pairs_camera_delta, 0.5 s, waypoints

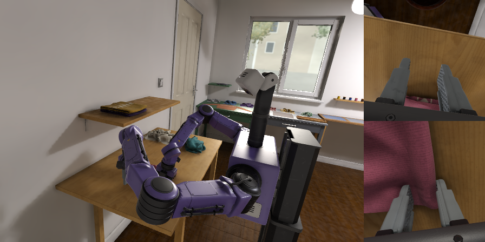R -100 336 1000, -23 91 35, 90 34 -28, 34. L -214 260 825, -8 95 29, -92 -18 34, 40. Base. Camera 638, 7 -95 -29

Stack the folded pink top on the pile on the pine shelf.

R: position x=-7 y=-1 z=+3 grip=-13 | L: position x=-1 y=+0 z=+0 | base forward=+0 left=+0 turn_left=+0.0
